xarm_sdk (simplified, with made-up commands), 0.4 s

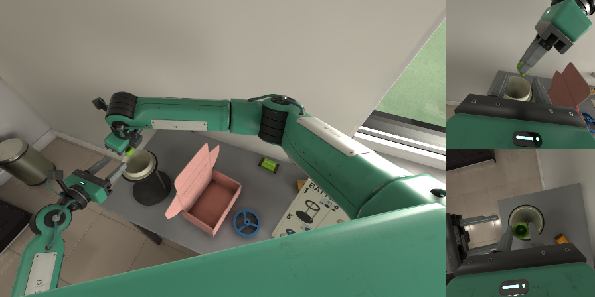R 582 208 320, 23 32 -92, 81 -58 0, 34. L 537 245 308, 81 -54 -22, -56 -83 -1, 52. Base. Head -12 54. Camera 127 -13 869, 57 -12 -81, -21 -98 0
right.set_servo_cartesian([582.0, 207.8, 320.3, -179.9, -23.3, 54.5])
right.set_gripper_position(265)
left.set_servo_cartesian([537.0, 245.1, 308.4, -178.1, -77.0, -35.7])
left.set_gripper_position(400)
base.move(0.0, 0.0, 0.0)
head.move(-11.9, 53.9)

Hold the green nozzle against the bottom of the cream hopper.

right.set_servo_cartesian([582.1, 207.8, 320.3, -179.9, -23.3, 54.5])
right.set_gripper_position(0)
left.set_servo_cartesian([558.2, 225.8, 307.0, -177.8, -76.9, -36.0])
base.move(0.0, 0.1, 0.0)
